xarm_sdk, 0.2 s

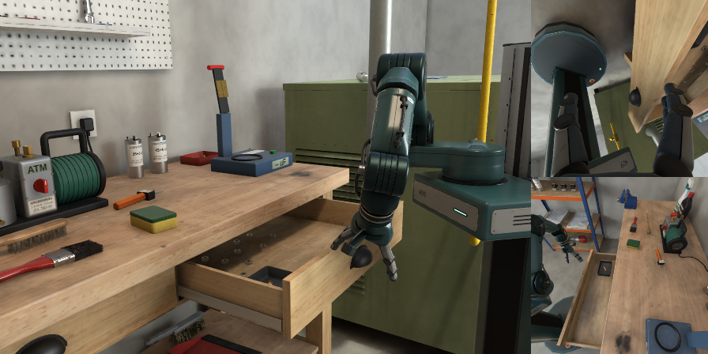R 368 130 841, -7 -50 -86, 65 -67 34, 106, tips 0 -63 123, 10 63 123, -10 63 123. Camera 700 931 1203, -17 -96 -22, -98 18 -2
arm.set_servo_cartesian([367.9, 130.0, 841.0, 158.3, 22.0, 35.7])
arm.set_gripper_position(850)
arm.move_thumb(0.0, -63.3, 122.8)
arm.move_index(9.7, 63.0, 123.3)
arm.move_middle(-9.7, 63.0, 123.3)

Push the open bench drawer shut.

arm.set_servo_cartesian([366.9, 130.6, 791.9, 154.2, 25.2, 33.1])
arm.move_thumb(0.0, -63.2, 122.8)
arm.move_index(9.7, 62.5, 123.5)
arm.move_middle(-9.7, 62.4, 123.4)
